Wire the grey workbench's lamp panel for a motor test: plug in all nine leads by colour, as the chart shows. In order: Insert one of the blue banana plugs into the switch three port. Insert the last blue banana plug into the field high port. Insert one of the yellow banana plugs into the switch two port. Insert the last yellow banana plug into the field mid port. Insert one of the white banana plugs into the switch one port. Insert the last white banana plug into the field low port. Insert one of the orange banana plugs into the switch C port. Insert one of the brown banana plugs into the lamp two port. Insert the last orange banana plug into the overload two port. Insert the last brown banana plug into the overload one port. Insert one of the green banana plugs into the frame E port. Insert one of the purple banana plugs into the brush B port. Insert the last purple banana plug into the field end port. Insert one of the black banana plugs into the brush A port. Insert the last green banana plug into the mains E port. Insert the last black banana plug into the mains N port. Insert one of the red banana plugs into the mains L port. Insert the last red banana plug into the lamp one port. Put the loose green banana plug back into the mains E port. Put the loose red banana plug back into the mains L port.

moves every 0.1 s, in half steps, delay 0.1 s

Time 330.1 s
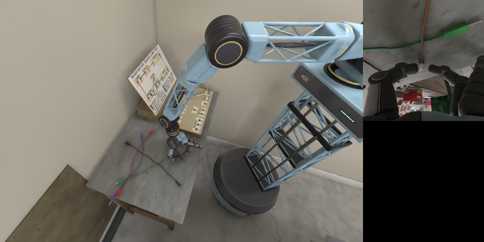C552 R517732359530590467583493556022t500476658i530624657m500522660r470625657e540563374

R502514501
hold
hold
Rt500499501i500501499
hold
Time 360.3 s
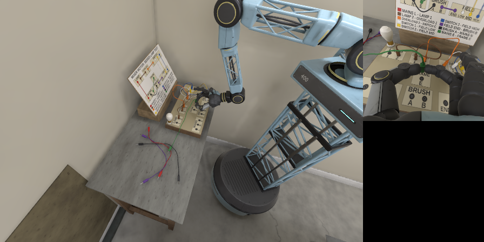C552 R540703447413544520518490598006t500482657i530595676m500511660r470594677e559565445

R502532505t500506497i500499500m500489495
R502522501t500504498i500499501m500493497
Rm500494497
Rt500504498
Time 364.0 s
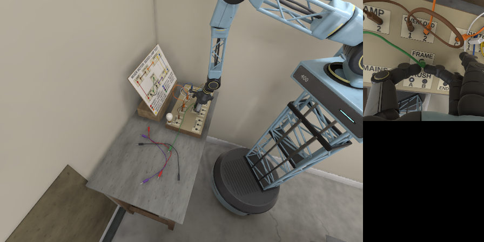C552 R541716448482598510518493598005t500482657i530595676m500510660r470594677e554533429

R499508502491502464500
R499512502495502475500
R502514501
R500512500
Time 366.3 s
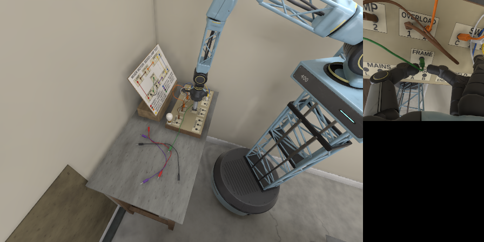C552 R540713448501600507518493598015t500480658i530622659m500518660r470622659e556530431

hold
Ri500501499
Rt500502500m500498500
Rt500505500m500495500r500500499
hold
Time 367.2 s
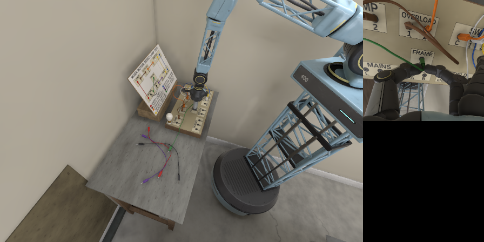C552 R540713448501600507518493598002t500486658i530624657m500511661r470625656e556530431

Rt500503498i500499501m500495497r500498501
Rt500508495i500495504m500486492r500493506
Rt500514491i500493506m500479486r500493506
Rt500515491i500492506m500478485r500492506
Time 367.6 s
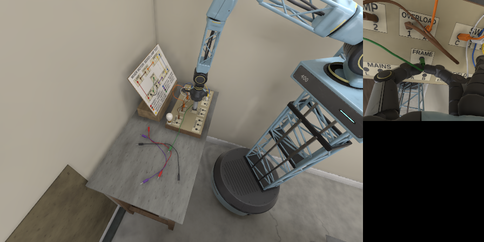C552 R540713448501600507518493598000t500486658i530621660m500510660r470620661e556530431

Ri500492506r500492506
R500502500i500492506r500492506
R500506500i500492505m500477485r500492505
R500512500i500492505r500492505
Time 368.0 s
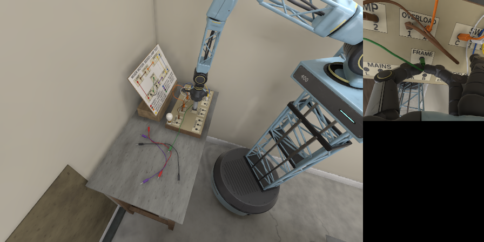C552 R540713448501600507518493598000t500486658i530611667m500510661r470611668e556530431

R500516500i500492505r500492505
R502518501i500492505r500492505
R502522501i500492504r500492504
R502524501i500491504r500493504
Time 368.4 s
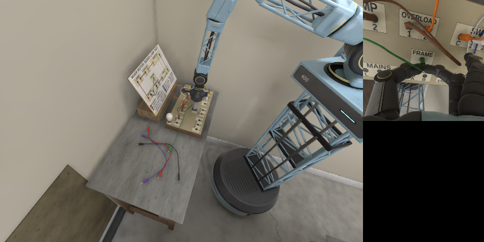C552 R540715448501600507518493598000t500487658i530601673m500510660r470601673e555532431

R499522502i500493503r500494503
R500526500
hold
hold
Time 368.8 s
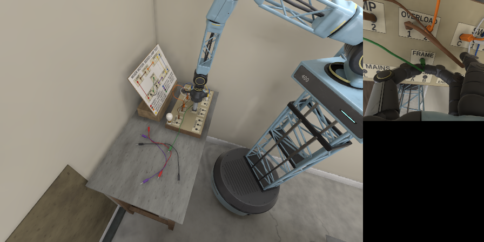C552 R540715448500600507518493598001t500487657i530595676m500511659r470595676e555533431

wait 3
R501522503t500514493i500501500m500477487
R501520503t500508496i500509496m500485492r500508496
R501516503t500497500i500520489m500500498r500520488
R502510501t500490501i500522486m500510501r500521487
R505502498t500489502i500519487m500512502r500516489
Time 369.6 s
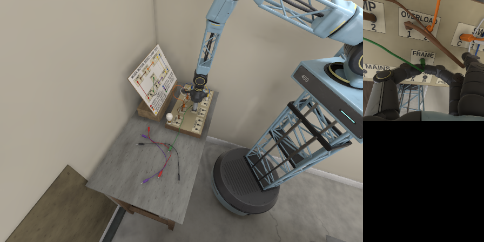C552 R540716448501600507518493598002t500485655i530608669m500511658r470607670e555533431

R511492496t500488504i500513490m500513503r500513490
R521482493t500490503m500506501r500509493
R530470490t500497501m500501500
R530460484499502502500t500501500
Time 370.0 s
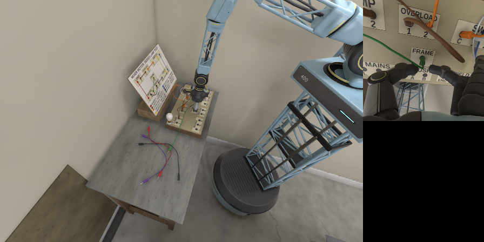C552 R543713447501600507518493598026t500474658i530624658m500523661r470623658e556529430

R525454477499504502500r500501499
R510456462498502504500
R488460449496494503500
R468470439496476503500
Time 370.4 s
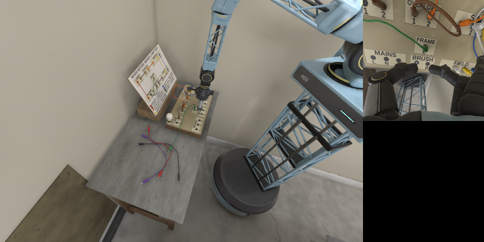C552 R546704442498600506519495598023t500476658i530624657m500522660r470624657e557520427

R456482435496458503500
R453488434496446504500
R454488436496438504500
R456488435496434504500
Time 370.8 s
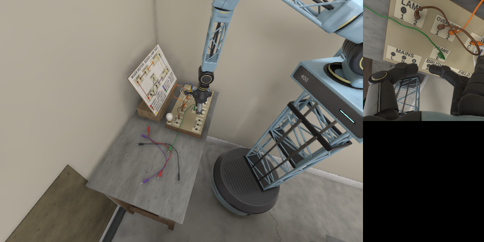C552 R538700428495600502489497599023t500476658i530624657m500522660r470625657e556516420

R456488437498434504500
R454490436499436506500
R452490435499436506500
R454490436501434507500
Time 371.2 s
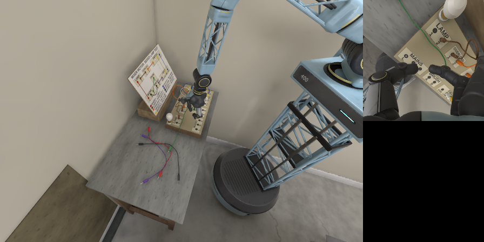C552 R529698415491600498445497583023t500476658i530624657m500522660r470625657e555515415

R454488436500434509500
R455490435500436509500
R456494437502436510500
R456500437502436510500
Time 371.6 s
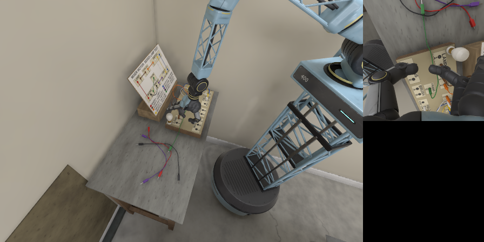C552 R520696401488599494413492549023t500476658i530624657m500522660r470625657e553515410

R455506435502436510500
R456512437504438511500
R456518437504438511500
R456522435504438511500
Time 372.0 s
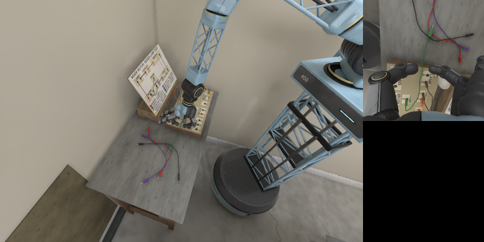C552 R511697388484598490401485506023t500476658i530624657m500522660r470625657e551519405

R455520439505440512500
R457520438504440513500
R458520436504440513500
R457520438506440514500
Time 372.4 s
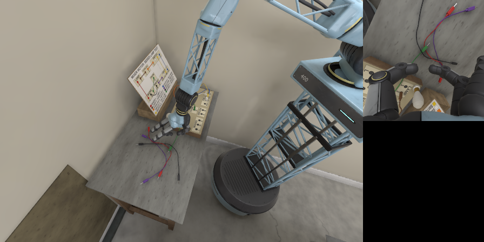C552 R503702374482597485410477463023t500476658i530624657m500522660r470625657e547526401

R456520440506440514500
R456520437507440517500
R456522437507442517500
R455518435507442517500
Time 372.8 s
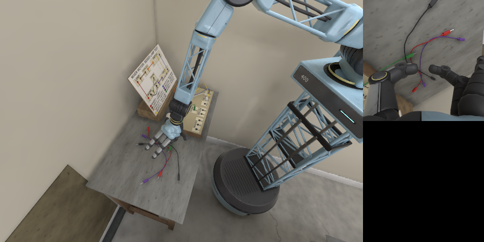C552 R495706361479596481437472428023t500476658i530624657m500522660r470625657e544532395

R456520437507442517500
R456518442508442520500e485530450
R455520439510442521500e484530438
R451518433510444521500e487530428
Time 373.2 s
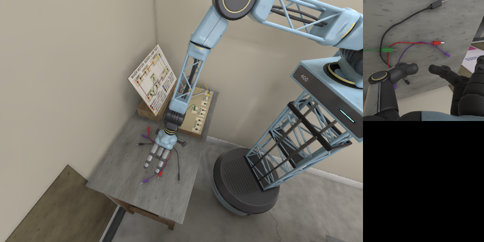C552 R486710348475594476476470408023t500476658i530624657m500522660r470625657e542540390

R453520438512446522500e489530420
R449518441512444522500e491528411
R448522434512442524500e493536411
R450524430515442523500e497538391
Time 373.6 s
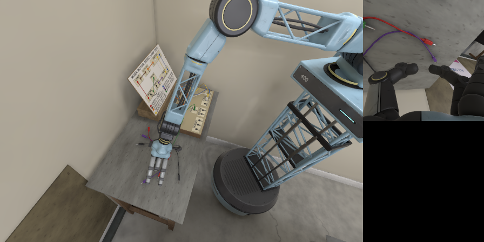C552 R478714335472592472518477404023t500476658i530624657m500522660r470625657e541547374

R453520443513450522500e502534407
R463520454511458519500
R471520465508470515500
R483520480506482510500
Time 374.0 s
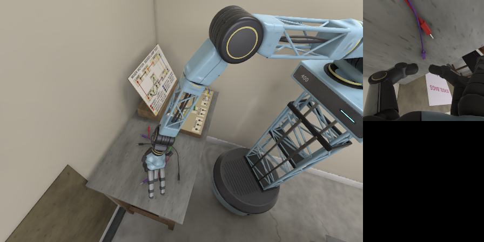C552 R471719323469590470551489415023t500476658i530624657m500522660r470625657e542554360

R489514490
R496508498501498503500
hold
hold
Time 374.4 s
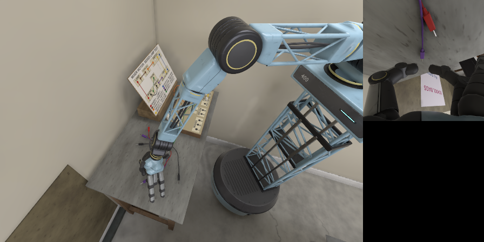C552 R469722321467589470556493418023t500476658i530624657m500522660r470625657e542556359

hold
hold
R500510500
R500524500
